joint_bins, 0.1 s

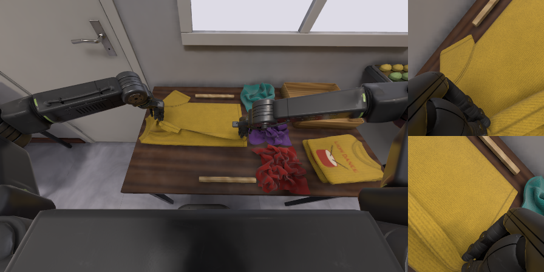R joints 101 48 -124 123 -125 60 -93, 440 -161 814, -24 0 -97, 97 2 -24, 0, tips 12 32 105, 18 41 105, 3 41 105, -11 38 102, -24 40 92. L joints 81 55 -90 115 63 -71 54, 490 185 860, -23 5 -97, -96 18 24, 0, tips 11 -37 103, 18 -41 105, 2 -41 107, -11 -38 103, -24 -40 92. Torso joints 655. Base. Head 0 58. Camera 122 0 1310, 53 0 -85, 0 -100 0

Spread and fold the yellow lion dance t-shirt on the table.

128 129 128 130 126 129 130 0 128 128 128 128 128 128 128 128 128 128 128 128 128 128 128 127 130 128 131 127 128 129 2 128 128 128 128 128 128 128 128 128 128 128 128 128 128 128 128 132 128 128 128 128
